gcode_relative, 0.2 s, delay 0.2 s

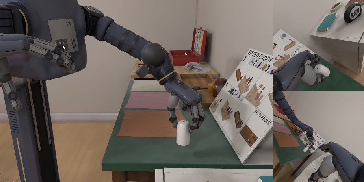R 359 -342 1032, 29 41 -87, 50 71 50, 96, tips 15 -12 123, 21 106 124, 4 106 125, -13 107 122, -28 104 102. L 557 -36 848, 0 0 -100, -100 8 0, 31, tips 15 -22 124, 24 -68 125, 6 -68 125, -10 -41 57, -21 -41 51. Base. Camera 715 -664 1150, -42 86 -29, 90 43 -3

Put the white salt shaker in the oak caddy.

T2 G91 G1 X-9.4 Y31.4 Z5.6 A0.1 B0.3 C1.8 S16.6
T2 M100 (ring) 0.1 -1.7 -0.8
